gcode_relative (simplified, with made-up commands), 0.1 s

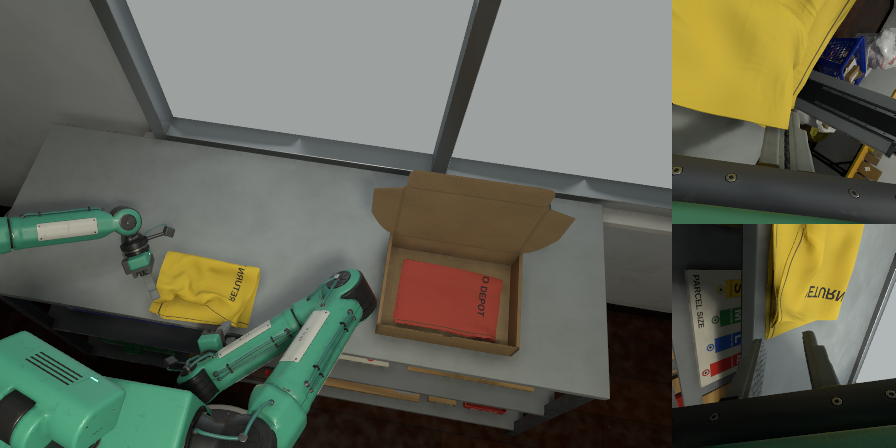R 366 -86 65, 74 -1 -67, 65 29 71, 36. L 443 133 41, -63 -38 -67, -58 -34 74, 2. Base. Camera 9 -415 1457, 45 7 -89, 16 -99 0

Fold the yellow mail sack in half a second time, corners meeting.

T1 G91 G1 X-0.7 Y0.3 Z-1.5 A-5.1 B-1.1 C4.0 S35.5
T2 G91 G1 X0.0 Y0.0 Z0.0 A0.0 B0.0 C0.0 S0.2
